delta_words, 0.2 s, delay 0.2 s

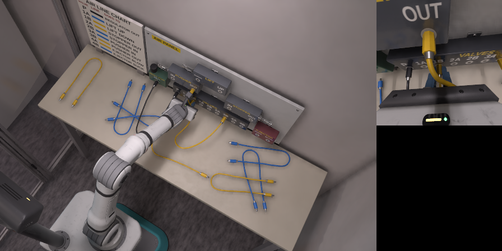R 72 1558 756, 36 69 62, 86 1 -51, 13. Base. Camera 2536, 4 92 39, 100 -4 0

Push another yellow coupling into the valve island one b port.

R right 0 open 15 B500500500
